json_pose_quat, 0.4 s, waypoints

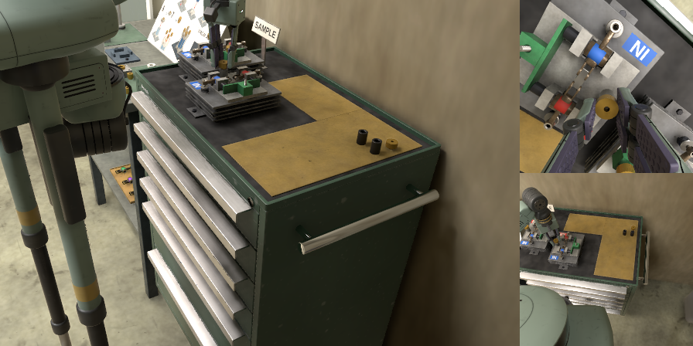R 605 74 101, 0 0 -100, -44 90 0, 23. Base. Camera -111 -817 545, 57 60 -56, 74 -67 5
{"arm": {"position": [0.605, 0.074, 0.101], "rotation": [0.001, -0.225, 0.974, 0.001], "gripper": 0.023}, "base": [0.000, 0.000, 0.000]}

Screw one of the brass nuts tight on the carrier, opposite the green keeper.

{"arm": {"position": [0.605, 0.074, 0.102], "rotation": [0.001, 0.223, 0.975, 0.000], "gripper": 0.015}}
